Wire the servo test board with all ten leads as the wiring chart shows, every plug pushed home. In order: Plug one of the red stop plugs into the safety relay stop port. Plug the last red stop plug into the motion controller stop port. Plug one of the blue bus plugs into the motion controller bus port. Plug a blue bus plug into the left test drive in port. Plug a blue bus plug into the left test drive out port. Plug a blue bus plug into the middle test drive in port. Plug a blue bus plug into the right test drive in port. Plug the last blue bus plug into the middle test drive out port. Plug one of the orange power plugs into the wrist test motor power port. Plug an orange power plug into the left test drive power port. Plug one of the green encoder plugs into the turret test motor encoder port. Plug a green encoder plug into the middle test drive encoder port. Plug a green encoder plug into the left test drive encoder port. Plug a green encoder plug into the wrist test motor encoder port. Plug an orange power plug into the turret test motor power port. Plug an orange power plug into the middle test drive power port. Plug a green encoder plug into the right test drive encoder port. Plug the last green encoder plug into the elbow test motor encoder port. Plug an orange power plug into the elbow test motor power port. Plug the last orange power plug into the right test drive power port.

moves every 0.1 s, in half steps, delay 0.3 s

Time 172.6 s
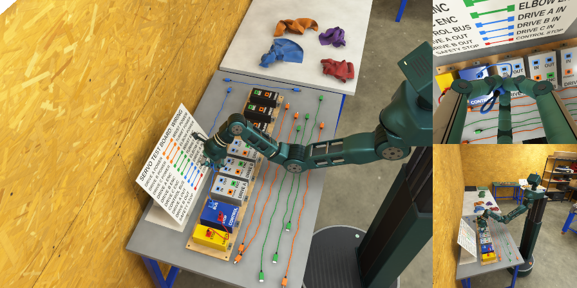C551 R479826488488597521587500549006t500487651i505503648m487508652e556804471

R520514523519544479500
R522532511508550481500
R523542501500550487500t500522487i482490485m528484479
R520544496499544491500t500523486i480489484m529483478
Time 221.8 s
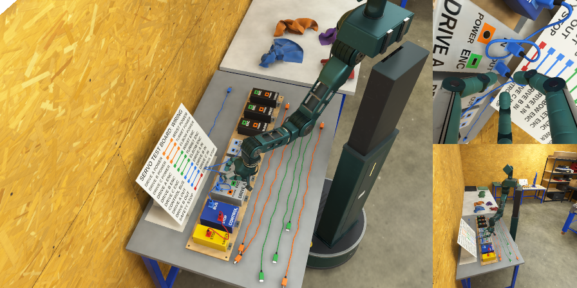C551 R494858493437575520428434524030t500478652i520512652m480512652e570815524

R500500500500498500500
R502498501504492501500
R507494504507486504500
R511490504510474507500
R515488505514462510500
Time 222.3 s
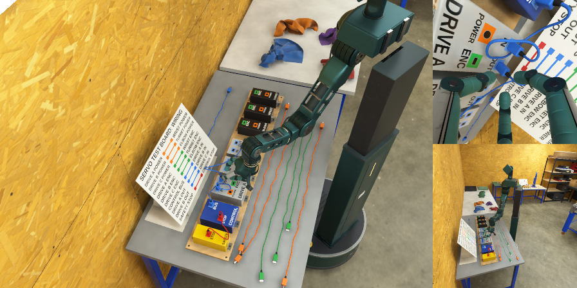C551 R494857493437575519428434523032t500476652i521512652m479512652e570815524

R520488508519454512500
R520488510523450513500
R519488512528448513500
R519488514528448511500
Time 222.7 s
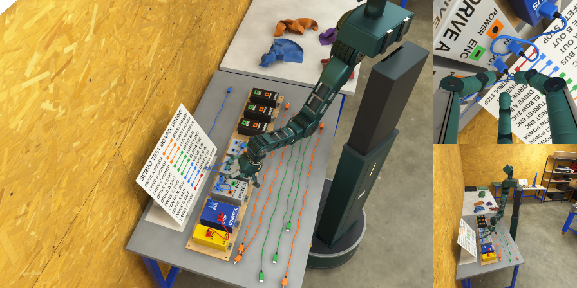C551 R496855493429570510430429501032t500476652i521512652m479512652e574818526

R516490515529450507500
R514492517532450504500
R511494518535450502500
R509496519536452498500
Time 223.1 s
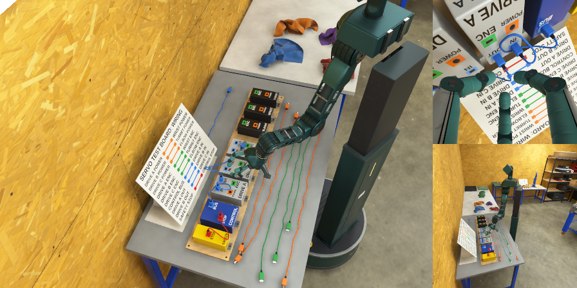C551 R500852496423563494443427462032t500476652i521512652m479512652e582823532

R506496521535454494500
R504496522536454492500
R504498522537454488500
R503498524536454484500
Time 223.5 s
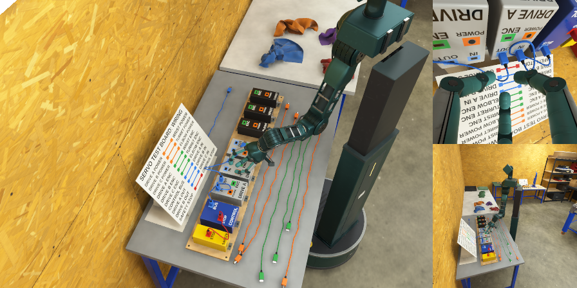C551 R503851500427566483464441428032t500476652i521512652m479512652e587826535

R501498523535456481500
R499498523536458479500
R499500523535458475500
R501500525533458473500
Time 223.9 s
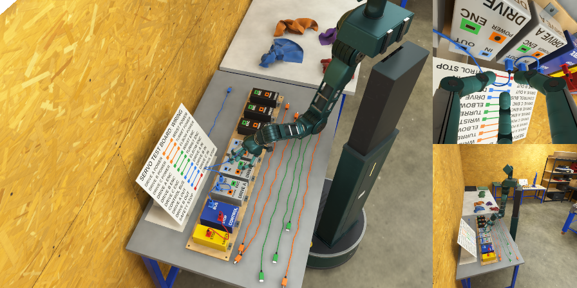C551 R504851504441578479488465407032t500476652i521512652m479512652e585826536

R501500525532458470500
R499502525531458468500
R499502525529460467500
R498502527529462465500
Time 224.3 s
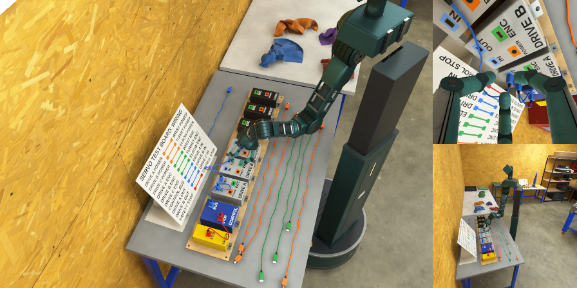C551 R504851510462591485514489402032t500476652i521512652m479512652e580823535

R496504526528462464500
R496504526526460462500
R499506525524460461500
R497506524522462461500
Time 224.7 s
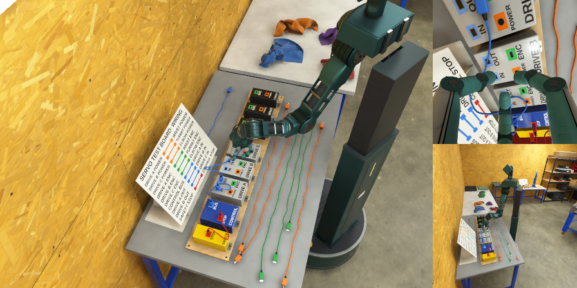C551 R504852516489599498542503409032t500476652i521512652m479512652e572819532

R496508526520462460500
R498510527519462460500
R500512527519462460500
R498514527517462459500
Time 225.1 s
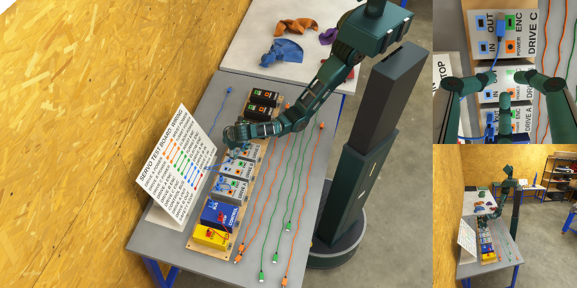C551 R504853522516597517567502426032t500476652i521512652m479512652e564813530

R498518527515460458500
R500520527515460458500
R503520526512464462500
R502520521508468467500
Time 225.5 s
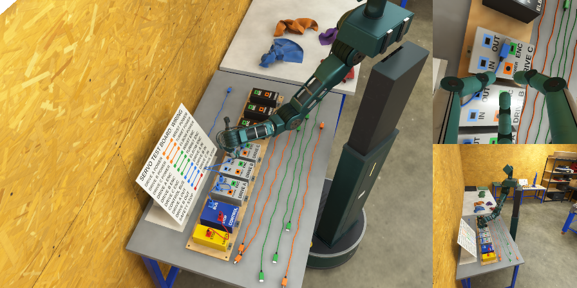C551 R505856528537585537584487447032t500476652i521512652m479512652e558807528

R502516515505476476500
R503510511505484485500
R501504504502492494500
hold
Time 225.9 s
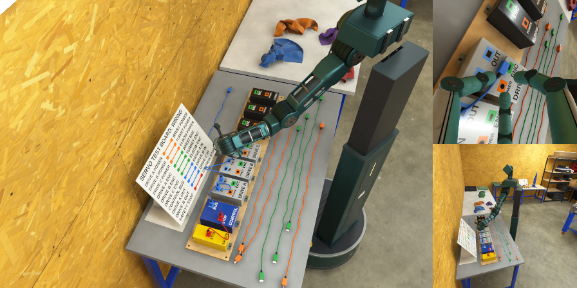C551 R505860533547570554588467467032t500476652i521512652m479512652e552801526

hold
hold
R505504506500502500500
R511510512
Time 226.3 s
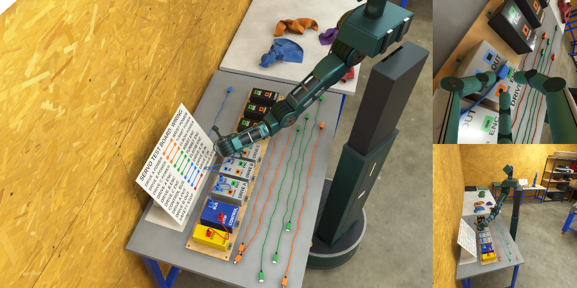C551 R505860535547567558588463471032t500476652i521512652m479512652e551800525

R517516520500504500500
R522520525500506500500
R520520523
R516520517500502500500
R511516512500502500500
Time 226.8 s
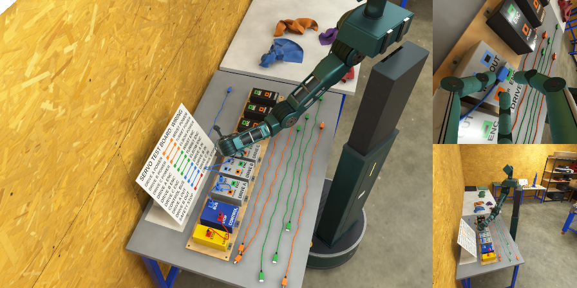C551 R507862537548567557588463470032t500476652i521512652m479512652e553803527

R506512508t500502500i498499500m502499500
R503508503t500504500i496498500m504498500
R502506501
R502508501t500503501i497498500m503498500
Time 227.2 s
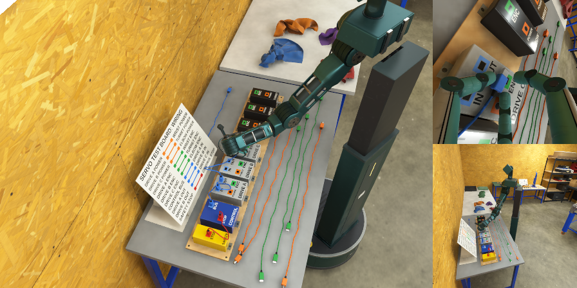C551 R511866541549567556587463468032t500476652i521512652m479512652e556807530

R500508500t500505498i491495496m509495496
Rt500514493i480488488m520488488
Rt500521488i473485481m528484480
Rt500518490i483490487m524486483
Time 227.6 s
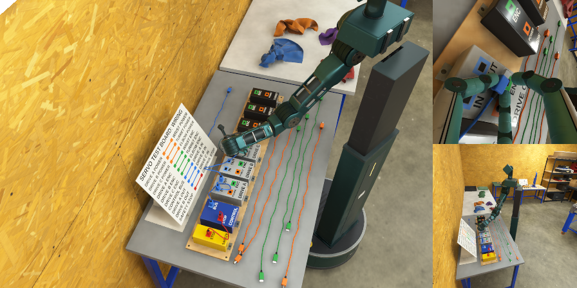C551 R511867541549567556587463467023t500481652i517510652m483510652e556807530

Rt500520488i487493490m527484480
Rt500521488
R501500498i488493492m528484480
R501492496
R498482493
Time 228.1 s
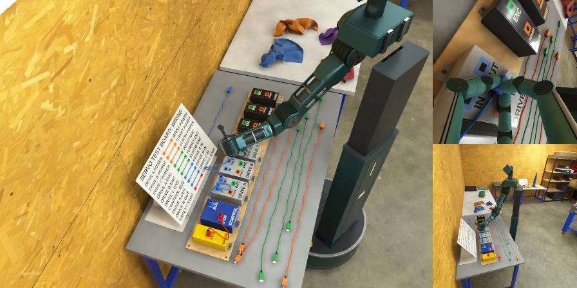C551 R511868541549567556587463467007t500484650i502501643m486508651e556807530

R497468491t500519489i493496496m525485482
R495458490t500514492i499499500m519488487
R495458490m519487487
R495464490m519487487
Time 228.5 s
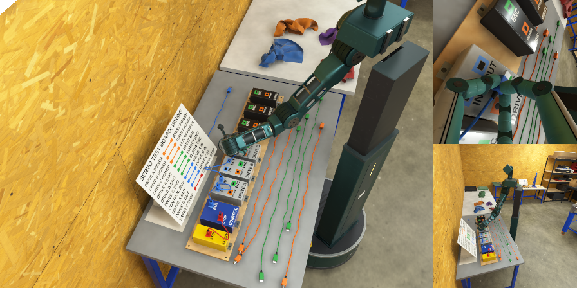C551 R511865540549567556587463467006t500484650i501501643m486508651e557808530

R496474493m519487487
R497484495t500515492i499499500m519487487
Rm519486487
R500498500m519486487
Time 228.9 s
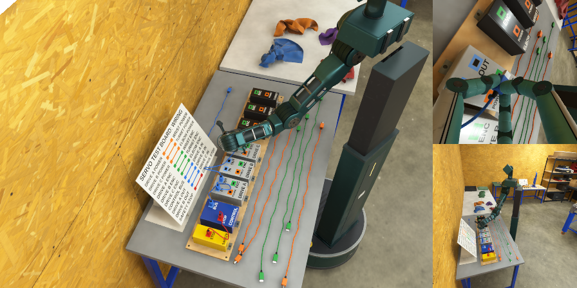C551 R510857538549567556587463468007t500483650i501501643m486508651e556807529

Rm519486487
Rm519486487
R497496497499502502500i499499501m519486487
R492486491498506508500m518485487
R486472483497514518500m518485487
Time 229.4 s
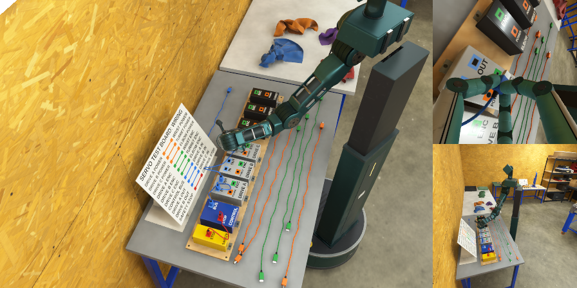C551 R509856538549567556587463467007t500483650i501501643m486508651e556806528

R479458473497522530500i499498499m518485487
R469444463495528538500t499515492i498498498m518485487
R465436458493530544500t499515492i498498498m518485487
R463430455490532545500t499515492i498498499m518485487
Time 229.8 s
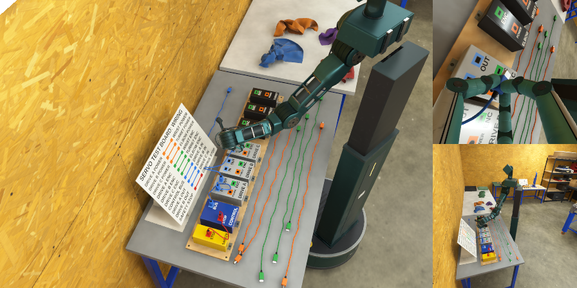C551 R507852535547572551588471462008t500483650i502501645m486508651e555806528

R463430455488534545500t499516492i496497498m519484486
R460432454488534546500t499515492i498498499m518484487
R460436454487532548500t499515492i498498499m518484487
R455444457485530548500t499518490i495496496m520483484
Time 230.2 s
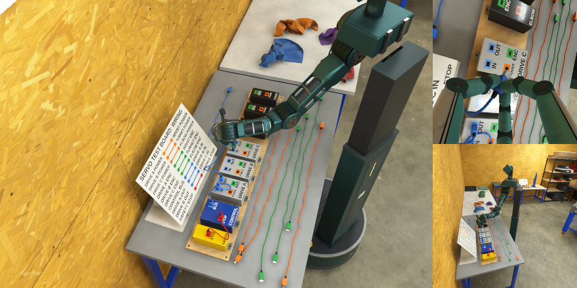C551 R499839525530588536582495443008t500483650i502501644m486508651e554802525

R449456461483528547500t499515492i498498499m517484487
R445474467483528549500t499515492i498498499m517484487
R443492474482526551500t499515492i498498499m517484487
R452518485482526551500t499516492i498498499m517484487
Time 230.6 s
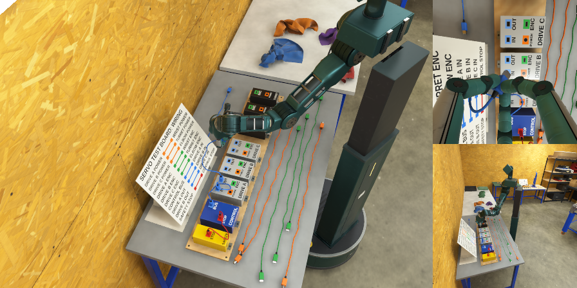C551 R489826515504597522565514425008t500483650i502501644m486508651e551798521

R470542495481528549500t499516492i498498499m517484487
R490564505482530547500t499517491i497497498m519483486
R509578513483530543500t499516492i499498499m517483487
R523582515485526537500t499516491i499498499m517483487
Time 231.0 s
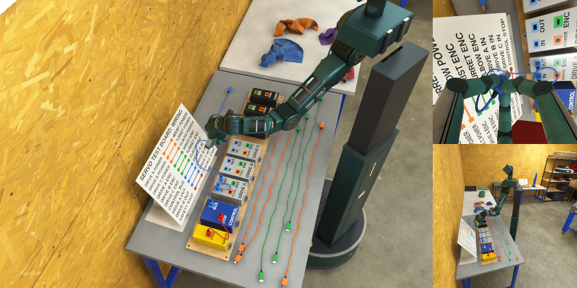C551 R478827510472595512541523412008t500483651i502501645m486508651e553799520

R532578512488520532500t499516491i499498499m517483487
R539566503491514522500t499516491i499498499m517483487
R544552494t499516491i499498499m517483486
R545542489499502504500t499516491i499498499m517483486
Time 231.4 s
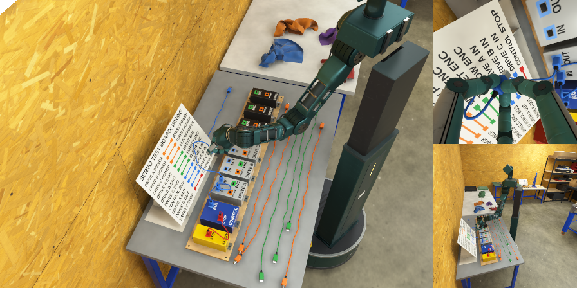C551 R479842513447584509516520403008t500483651i502501645m486508651e564812525

R542538486i499498500m517483487
R535534488t499516491i499498500m517483487
R528528492t499516491i499498500m517483487
R520522496t499516491i499498500m517483487
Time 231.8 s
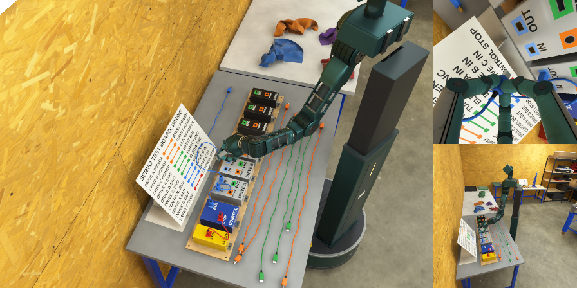C551 R488853511440580509510518402008t500483651i502501644m486508651e575819528

R512514495t499516491i499498500m517483487
R505508497t499516491i500498500m517483487
R502504499t499516491i500498499m517483487
Rt499516491i500498499m517482487
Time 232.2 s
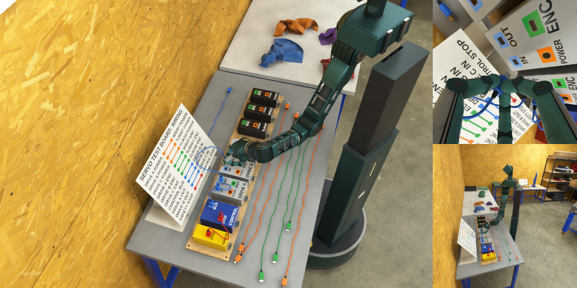C551 R494859510441580509510518402008t500483651i502501645m486508651e580822529

Rt499517491i499498499m517482487
Rt499517491i499498500m517482487
Rt499517491i499498500m517482487
Rt499517491i499498500m517482487
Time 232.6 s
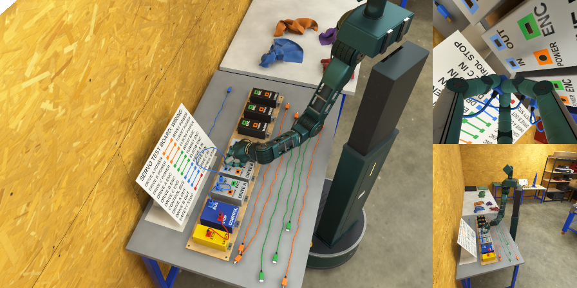C551 R494859509441580509510518402008t500483651i503502645m486508651e580822529

R500504500500502500500t499517491i500498500m517482487
R500510500t499517491i500498499m517482487
R498516499499502502500t499517490i500498499m517482486
R498518499t499517490i499498499m517482486
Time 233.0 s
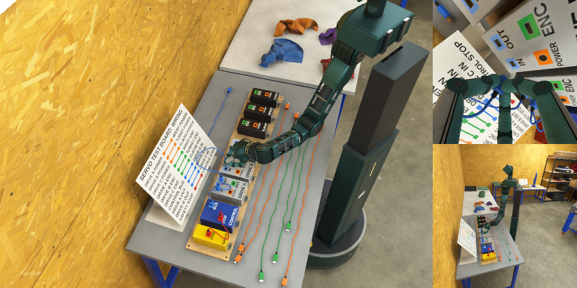C551 R494859509441580509510518402008t500484651i502501645m486508651e580822529

R500516500500502500500t499517491i499498500m517482487
R500514500t499517491i500498500m517482487
R500514500t499517491i500498500m517482487
R500512500t499517490i500498499m517482486
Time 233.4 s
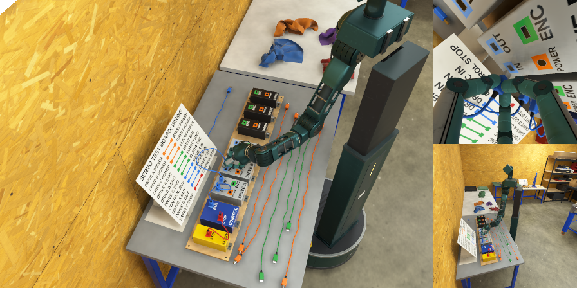C551 R494863509440580510508518402008t500484650i503502645m486508651e580822529

Rt499517490i500498499m517482486
R500504500t499517491i500498500m517482487
Rt499517491i500498500m517482487
Rt499518490i498497499m518481485
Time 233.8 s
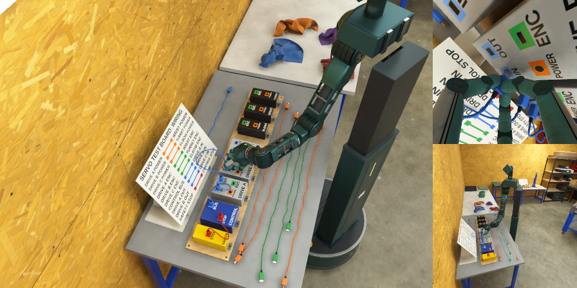C551 R494865509440580510508518402008t500484650i503502645m486508651e580821529

Rt499520488i495495496m521479482
Rt499523486i493494494m524478479
R500504500499500502500t499530479i483488485m533474468
R500506500t499532477i481487483m535473465
R499512502501498504500t499532477i481487483m535473465
R499516502t499532476i482488483m535473464
R498520501t499532477i483488484m535473464
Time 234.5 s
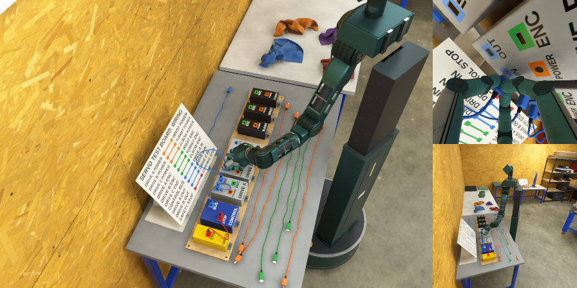C551 R494866509440579510508518402007t500484650i502501644m486508651e580822529

R495522503t499532477i483488484m535473464
R495524503t499531477i483488485m535473464
R495526503t499531478i483489486m535473464
R493520502t499532477i484489486m535473464
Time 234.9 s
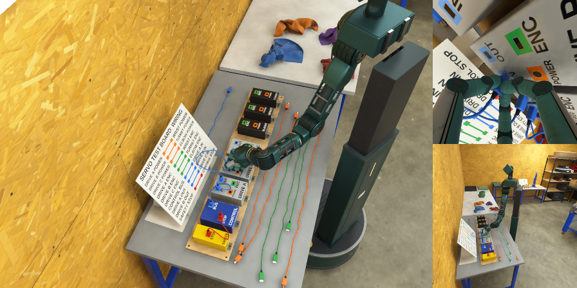C551 R494867509438578510508518402006t500484650i501501643m486508650e581822530

Rt500529480i478487479m537478466
hold
hold
R498508501t500516491i488493491m522487486
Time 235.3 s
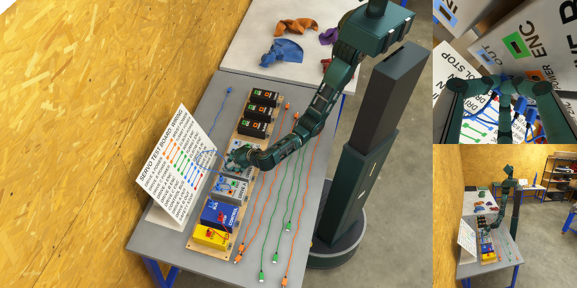C551 R494869510437577510508519402006t500484650i501501643m486508650e581822529

R499500502499500498500t500501500i500500501m501500500
R499498502t500499500i501501501m499500500
Rt500499500i502501501m499500500
Rt500499499i503502500m499500499
Rt500498499i503502500
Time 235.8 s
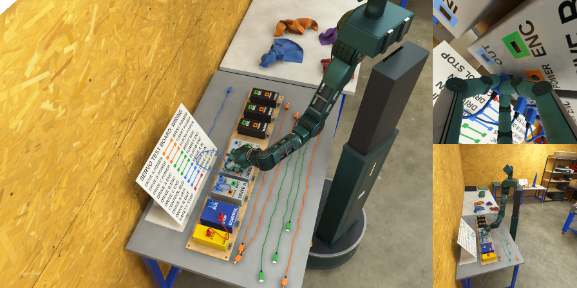C551 R494868509438578509508518402008t500483650i501500643m484509651e581822530

R502494501m500500499
R504486499t500499500
R511476499t500502500
R518468497
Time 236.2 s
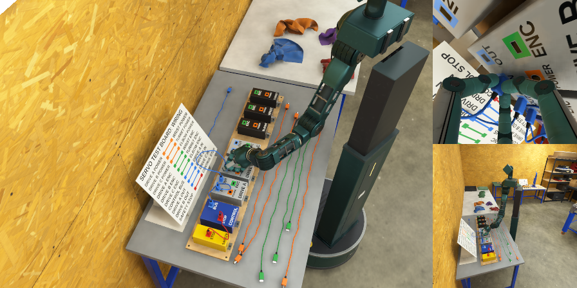C551 R494868510438578509508518402013t500480649i504502643m482510651e581822530

R520466498t500501500i501501501m499500500
R518466497t500497502i509505505m498501501
R513474498t500495502i513507507m497502501
R509484499t500495502i512507506m497502501
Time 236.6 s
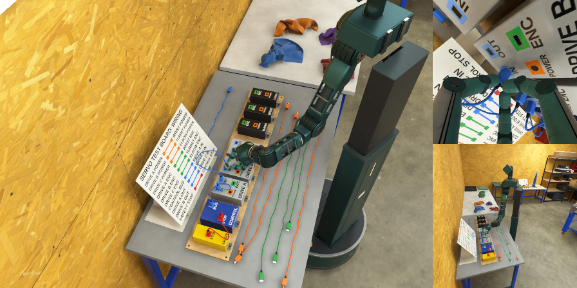C551 R497863509438578509508518402012t500482649i504502643m483510651e583823530

R504492499i509505504m498501501
hold
Ri503502502
Ri502501501
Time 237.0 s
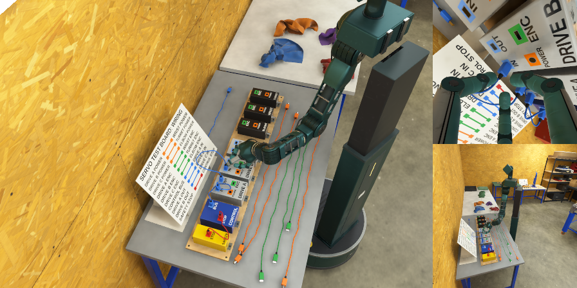C551 R499858509438578509508518402027t500477652i516509650m480512651e585824531

R499500502
R498498512496506501500
R498498527491514501500
R498496547484524505500
R494494567477534508500
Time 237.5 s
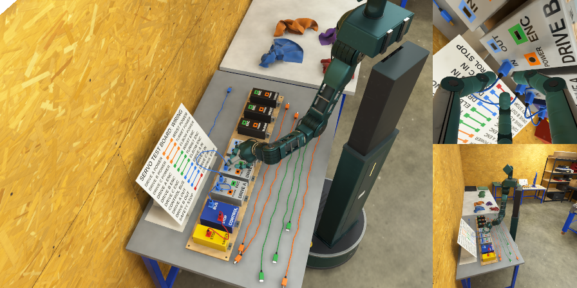C551 R499858509438578509508518402031t500476652i521512652m479512652e585824531

R491494579470542508500
R485496583468546509500
R479500582467546511500
R476504578467546511500
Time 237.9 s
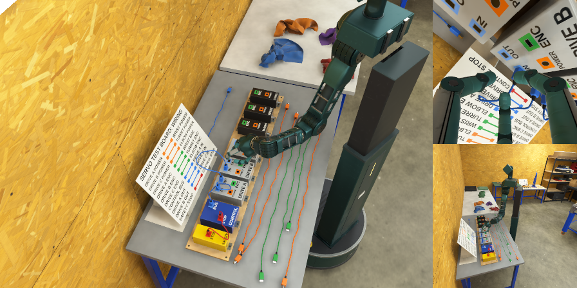C551 R499857518437577511492507401032t500476652i521512652m479512652e585825535

R473506573465546510500
R470506570465546510500
R469506568464546510500
R470506564464546510500
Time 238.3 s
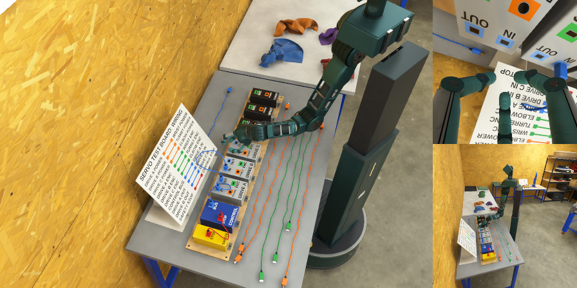C551 R494857535436576513460481410032t500476652i521512652m479512652e582825541

R471506562464546508500
R471506560464546508500
R474506559464546508500
R476504558462544507500
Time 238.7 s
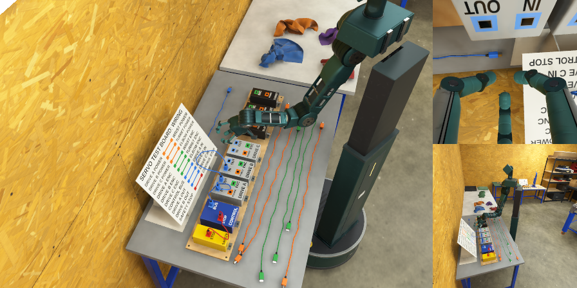C551 R488858550435575515436456437032t500476652i521512652m479512652e576824546

R481504557463544505500
R483502555463544505500
R486500552461544503500
R490498553461544503500
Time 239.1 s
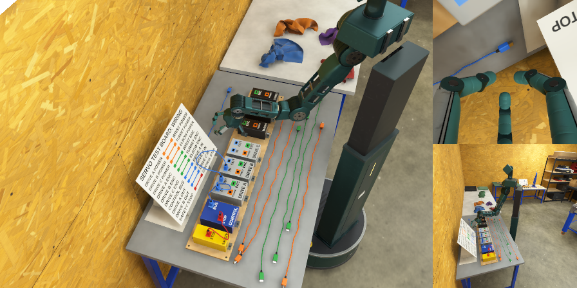C551 R482860562437576516423441476032t500476652i521512652m479512652e569821552

R492496552461544503500
R497496551461544503500
R501492551460542500500
R505490552459542498500
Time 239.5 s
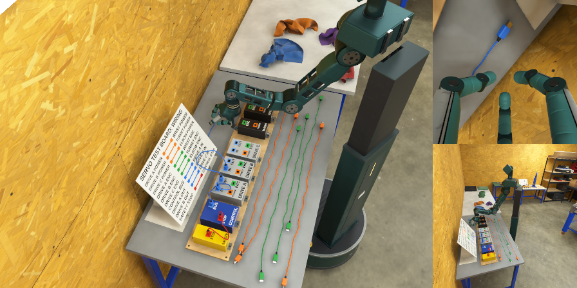C551 R479860575440579515425439524032t500476652i521512652m479512652e563817563

R506488550461542498500
R510488551461542498500
R514484550459542498500
R518482551459542498500
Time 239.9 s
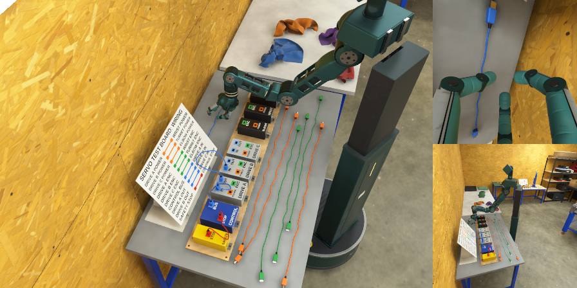C551 R479858585444582510437450559032t500476652i521512652m479512652e562815570

R522480551457542495500
R524478551457540495500
R529476551457538495500
R532476552457538495500
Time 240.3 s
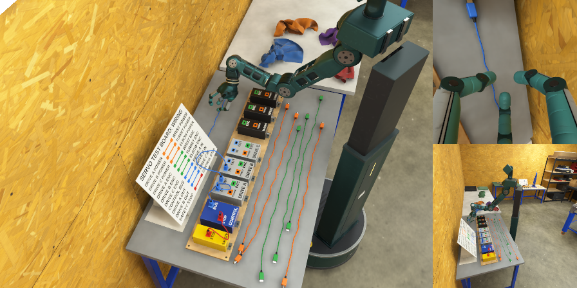C551 R481856595448585502459473587032t500476652i521512652m479512652e562812579

R535472550456538493500
R539470552454538492500
R541470552454538492500
R543470551456536493500
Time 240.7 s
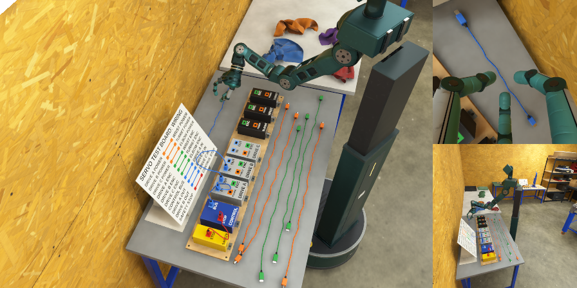C551 R487850606451586490487504599032t500476652i521512652m479512652e565810589

R545468551454534492500
R547468550452534494500
R547466550452534492500
R550466549454532492500
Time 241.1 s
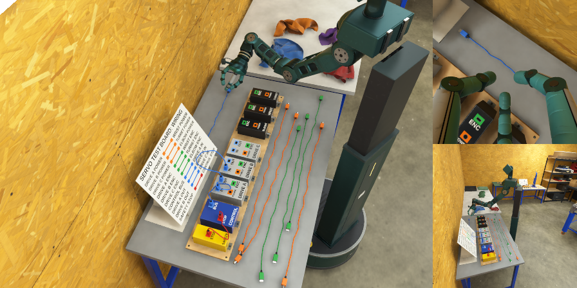C551 R496844616451583475515537592032t500476652i521512652m479512652e571808598

R545468543457528491500
R541474538461526492500
R529480528471518493500
R519488518482512497500
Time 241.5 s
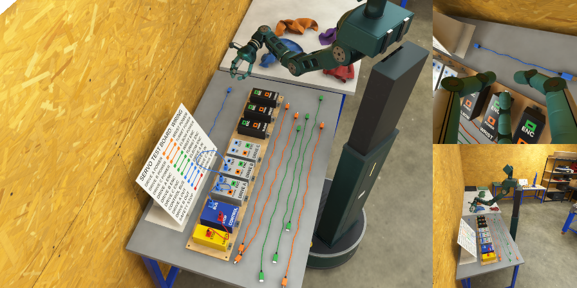C551 R506836627448575459538563568032t500476652i521512652m479512652e578806606

R510494509492506500500
R503498503498502499500
hold
hold
